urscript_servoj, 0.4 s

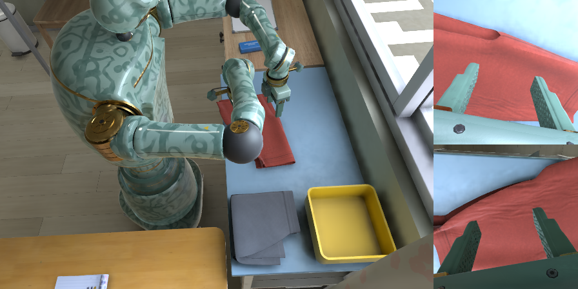R joints 110 15 -104 113 120 -94 106, 404 -22 895, 4 -4 -100, -32 94 -5, 62. L joints 100 16 -92 88 120 -103 -57, 522 31 899, 3 -3 -100, 32 -95 3, 62. Torso joints 250. Base. Camera 386 -646 1695, -6 55 -83, 100 2 -6
servoj([1.9285, 0.2633, -1.8087, 1.9696, 2.0962, -1.6436, 1.8508]) # right
rq_move(112) # right
servoj([1.7522, 0.2853, -1.6091, 1.5445, 2.0940, -1.8004, -0.9926]) # left
rq_move(112) # left
set_torso([0.250])
set_base([0.000, 0.000, 0.0000])

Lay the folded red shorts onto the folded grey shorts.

servoj([1.8884, 0.1864, -1.8266, 1.8947, 2.0722, -1.5814, 1.9610]) # right
servoj([1.7046, 0.2553, -1.6044, 1.4986, 2.0871, -1.8237, -1.1293]) # left
